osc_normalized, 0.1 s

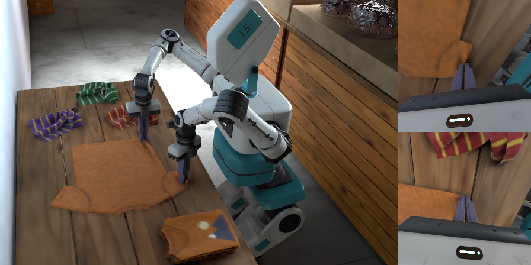R 389 -232 815, 0 0 -100, -100 -1 0, 3. L 307 74 816, 0 0 -100, -84 -54 -1, 5. Base. Camera 729 1347 1864, -29 -79 -53, -95 31 6

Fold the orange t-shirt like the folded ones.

[0.004, 0.001, 0.015, 0.000, 0.017, 0.000, 0.91, 0.012, 0.000, 0.051, -0.005, 0.007, -0.047, 0.91, 0.000, 0.000, 0.000]
